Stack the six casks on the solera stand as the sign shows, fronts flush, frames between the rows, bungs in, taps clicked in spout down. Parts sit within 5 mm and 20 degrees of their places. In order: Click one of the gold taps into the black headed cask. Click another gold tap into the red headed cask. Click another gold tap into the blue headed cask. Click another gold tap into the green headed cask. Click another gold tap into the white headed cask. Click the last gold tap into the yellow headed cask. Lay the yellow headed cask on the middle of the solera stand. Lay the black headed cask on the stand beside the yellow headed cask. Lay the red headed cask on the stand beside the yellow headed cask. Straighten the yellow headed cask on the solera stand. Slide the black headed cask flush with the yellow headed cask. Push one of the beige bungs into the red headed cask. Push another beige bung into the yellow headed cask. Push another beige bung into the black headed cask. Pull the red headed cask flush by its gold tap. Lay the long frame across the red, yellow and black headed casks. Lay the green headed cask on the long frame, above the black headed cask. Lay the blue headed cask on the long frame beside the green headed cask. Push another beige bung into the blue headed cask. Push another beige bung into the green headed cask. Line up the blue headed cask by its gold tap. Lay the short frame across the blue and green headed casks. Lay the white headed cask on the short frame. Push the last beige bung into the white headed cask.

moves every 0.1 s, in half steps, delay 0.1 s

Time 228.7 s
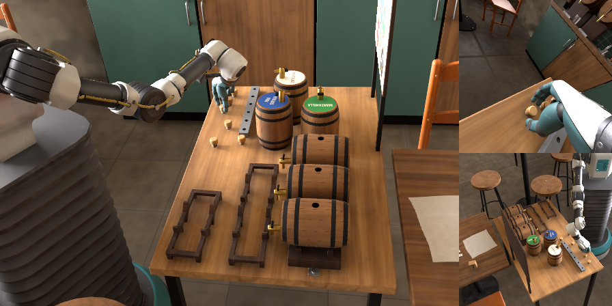C537 R475721611500600500465500594036t515521624i523572625m506572625r490540566l479539559e427668538

hold
hold
Rt500505500i500496500m500495500
hold
Rt500505500m500495500
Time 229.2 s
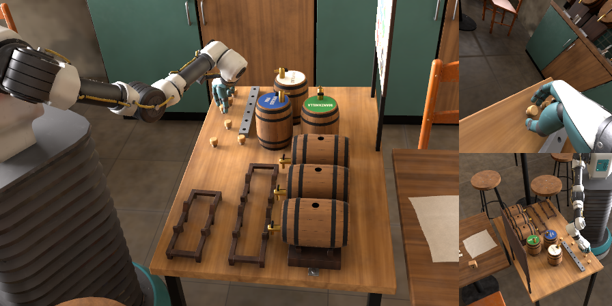C537 R475722611500600500465500594032t515523624i523570625m506570625r490540566l479539559e427668538

Rt500504500i500496500m500495500
Rt500504500m500495500
Rt500504500i500496500m500495500
Rt500504500i500496500m500495500
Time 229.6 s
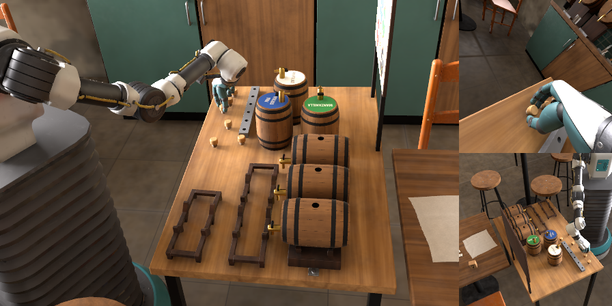C537 R475722611500600500465500594021t515529624i523566625m506564626r490540566l479539559e427668538

Rt500499500m500499500
Ri500496500m500500499
Rt500507498i500499499m500496498r500500499
Rt501515496i500497499m500493497r500500497l500500498
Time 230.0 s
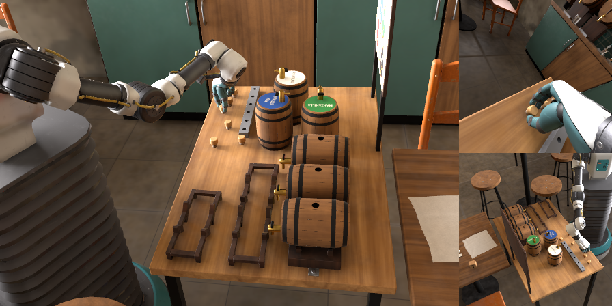C537 R475722611500600500465500594020t515527625i523562625m506563625r490540566l479539559e427668538

Rm500494498l501500497
Rt501512497r500500497
Ri499496499m500494498r500500497l501501497
Rr500500497
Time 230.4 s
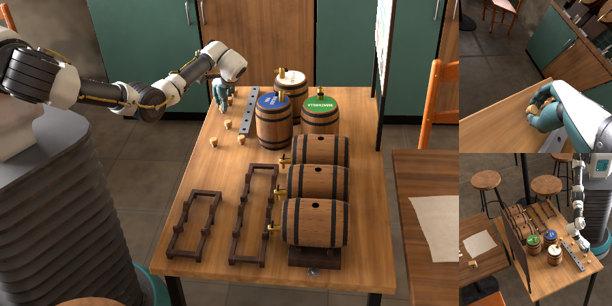C537 R475722611500600500465500594017t516531624i524564625m506562625r490540563l479539556e427668538

Rt500510497r500500497l500500498
Rr500500497l500500498
R496492500
R496472500m499493497r500501497l500501498
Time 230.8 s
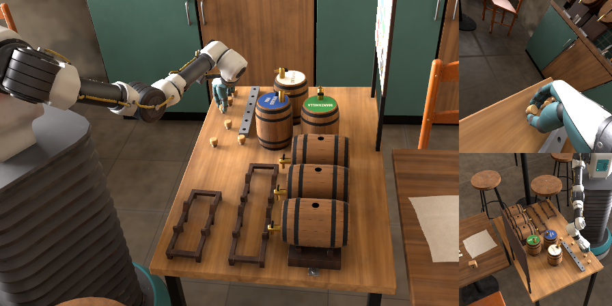C537 R475722611500600500465500594017t516531624i524564625m507562625r490540559l479540554e427668538

R501448497
R516434482500502500500
R536432466501506502500r499501499l500501499
R552428448499510503500
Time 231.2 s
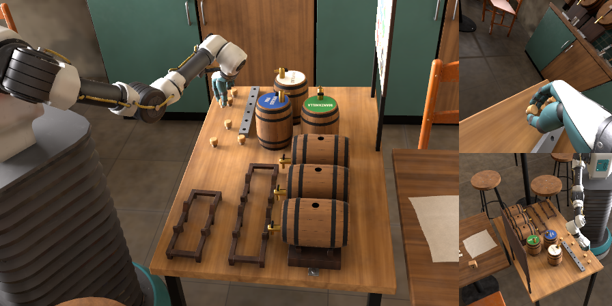C537 R476714610500600500465500594017t516531624i524564625m506562625r491541557l479541552e428668537

R561422438499514503500
R565418432499514503500r500502499
R564422430499514503500
R564422430499514503500
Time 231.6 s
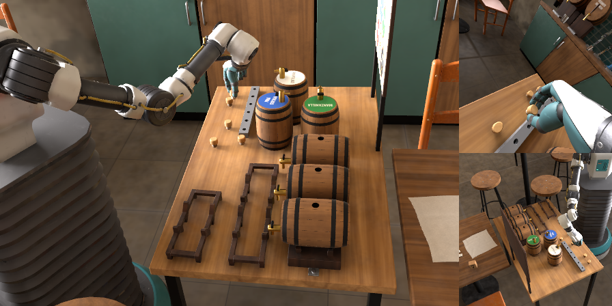C537 R487700599498600499473500596017t516531624i524564625m506562625r490542556l478541551e436667530

R563422428499516503500
R562422424499516503500
R561426423498516501500
R560426421498516501500
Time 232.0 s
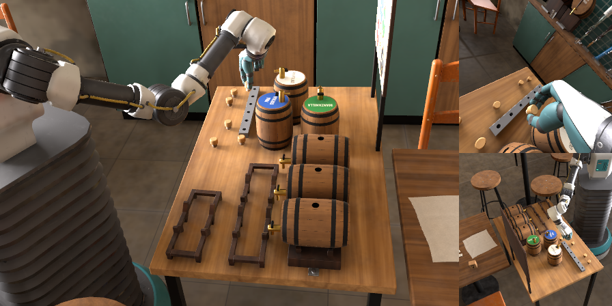C537 R502685584496600499484500599017t516531624i524564625m506562625r490543556l478541551e448660520

R559430419498518501500
R560438414498520501500
R562448409500520500500
R561464403499520498500
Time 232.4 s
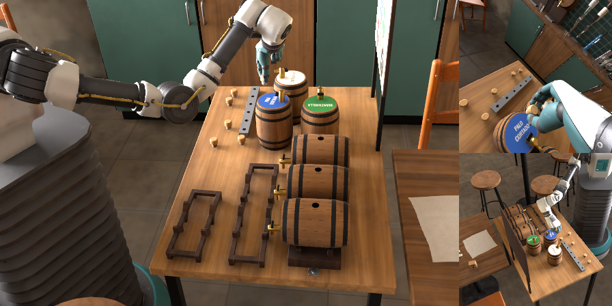C537 R514672568496600498496501600017t516531624i524564625m506562625r490543556l478541551e456653510

R562480398499520498500
R560494395499522498500
R558504395499522498500
R556510394499522498500
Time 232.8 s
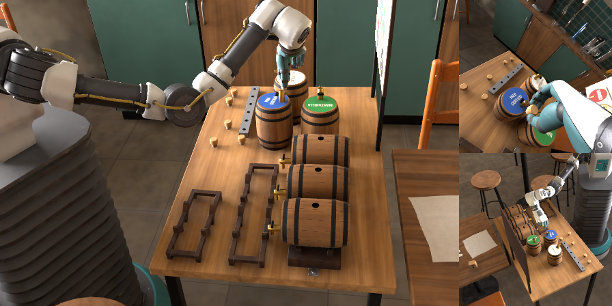C537 R527669548496600499510501600017t516531624i524564625m506562625r490543556l478541551e460649496

R553516393499522498500
R552520391500522496500
R548524397500522496500
R539524412500518496500
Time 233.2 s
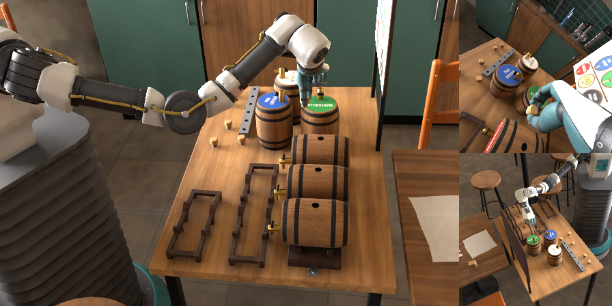C537 R537673531497600499522501597017t516531624i524564625m506562625r490543556l478541551e462647487

R528522432500514496500
R514530462498508496500
R504540483
R497532499
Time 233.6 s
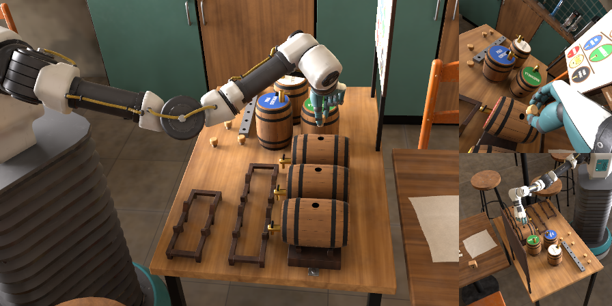C537 R544679516499600499532501595017t516531624i524564625m506562625r490543556l478541551e461646480

hold
Rt500510498i499495499
R493494499
hold
